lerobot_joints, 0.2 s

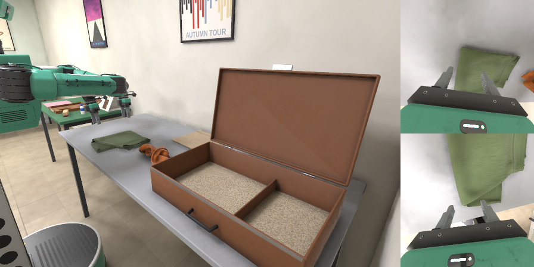R joints 83 -7 -98 88 -98 91 96, 456 157 938, 4 -15 -99, -1 -99 15, 65. L joints 87 32 -101 82 -82 74 47, 657 152 940, -7 -14 -99, -1 -99 14, 68. Torso joints 690. Base. Camera -16 -1256 1345, 66 66 -35, 70 -71 -1
{"right_j1.pos": 82.8, "right_j2.pos": -7.3, "right_j3.pos": -98.3, "right_j4.pos": 87.6, "right_j5.pos": -98.3, "right_j6.pos": 91.2, "right_j7.pos": 96.3, "right_grip.pos": 59, "left_j1.pos": 87.4, "left_j2.pos": 31.8, "left_j3.pos": -101.1, "left_j4.pos": 81.5, "left_j5.pos": -81.9, "left_j6.pos": 73.8, "left_j7.pos": 46.7, "left_grip.pos": 62, "t1.pos": 689.6, "forward.pos": 0.0, "left.pos": 0.0, "turn_left.pos": 0.0}

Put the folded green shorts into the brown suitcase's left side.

{"right_j1.pos": 80.7, "right_j2.pos": -8.1, "right_j3.pos": -100.3, "right_j4.pos": 85.8, "right_j5.pos": -99.4, "right_j6.pos": 90.2, "right_j7.pos": 96.3, "right_grip.pos": 59, "left_j1.pos": 85.0, "left_j2.pos": 32.3, "left_j3.pos": -101.5, "left_j4.pos": 82.1, "left_j5.pos": -84.2, "left_j6.pos": 69.9, "left_j7.pos": 46.8, "left_grip.pos": 59, "t1.pos": 689.6, "forward.pos": 0.0, "left.pos": 0.0, "turn_left.pos": 0.0}
